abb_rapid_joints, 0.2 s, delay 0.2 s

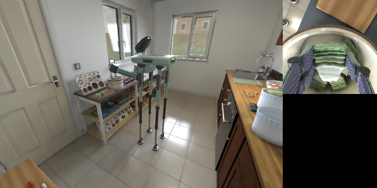R joints -66 114 77 111 64 98 13, 640 58 965, -4 8 -100, 87 49 0, 52. Torso joints 604. Base. Camera -628 1330 1467, 47 -78 -41, -86 -52 -1
MoveAbsJ [-66.4,113.7,76.5,111.1,64.4,98.2,12.5], vmax, fine, tool0;
g_MoveTo 51.6;
Set_torso [603.6];
Set_base [0.0,0.0,0.0];

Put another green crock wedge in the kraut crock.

MoveAbsJ [-67.1,107.5,85.6,117.7,73.5,90.7,10.1], vmax, fine, tool0;
g_MoveTo 39.8;
